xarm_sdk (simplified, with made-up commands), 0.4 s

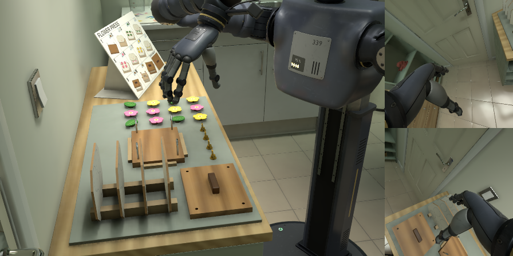R 538 21 306, 0 0 -100, 100 0 0, 96, tips 15 -12 123, 21 106 124, 4 106 125, -13 107 122, -28 104 102. L 387 474 269, 0 0 -100, -100 0 0, 96, tips 15 12 123, 21 -106 124, 4 -106 125, -13 -107 122, -28 -104 102. Base. Camera 1045 666 635, -54 -71 -46, -78 62 -3
right.set_servo_cartesian([538.2, 21.5, 305.7, -179.9, 0.0, 90.0])
right.set_gripper_position(850)
right.move_thumb(14.9, -12.0, 123.1)
right.move_index(21.1, 105.6, 124.2)
right.move_middle(3.9, 106.3, 125.3)
right.move_ring(-12.5, 106.7, 121.6)
right.move_little(-28.2, 104.4, 102.2)
left.set_servo_cartesian([386.8, 473.7, 268.6, 179.9, -0.1, -90.0])
left.set_gripper_position(850)
left.move_thumb(15.0, 12.0, 123.1)
left.move_index(21.1, -105.6, 124.2)
left.move_middle(4.0, -106.2, 125.3)
left.move_ring(-12.6, -106.9, 121.5)
left.move_little(-28.2, -104.4, 102.2)
base.move(0.0, 0.0, 0.0)

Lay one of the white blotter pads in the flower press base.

right.set_servo_cartesian([537.3, 21.5, 306.1, -180.0, 0.0, 90.0])
left.set_servo_cartesian([386.0, 473.5, 268.9, 180.0, 0.0, -90.0])
base.move(-0.1, 0.0, -13.7)
